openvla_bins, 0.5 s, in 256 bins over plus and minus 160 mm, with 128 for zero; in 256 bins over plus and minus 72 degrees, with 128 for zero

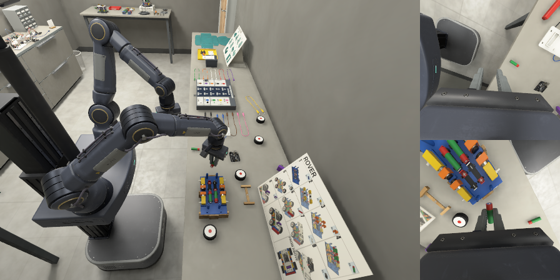R 18 109 930, -4 70 71, -87 -38 32, 13. L -202 -70 986, -4 70 71, 92 -24 29, 30. Base. Camera 853, 4 -70 -71

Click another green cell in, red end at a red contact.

133 170 84 131 93 93 0 128 128 127 128 128 128 69 128 128 128
